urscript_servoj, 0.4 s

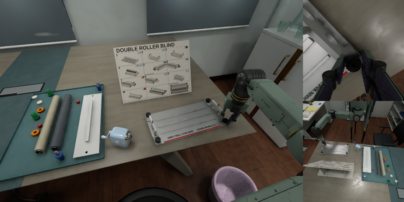R joints 79 91 -92 85 -89 88 29, 688 -347 782, 0 0 -100, -40 -92 0, 29. Torso joints 612. Base. Head 2 45. Camera 238 3 1345, 71 2 -70, 3 -100 0
servoj([1.3875, 1.5889, -1.5981, 1.4840, -1.5479, 1.5438, 0.5068])
rq_move(194)
set_torso([0.612])
set_base([0.000, 0.000, 0.0000])
set_head([0.0313, 0.7801])

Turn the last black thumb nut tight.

servoj([1.3865, 1.5867, -1.5954, 1.4826, -1.5500, 1.5478, -0.0340])
set_head([0.0335, 0.7812])
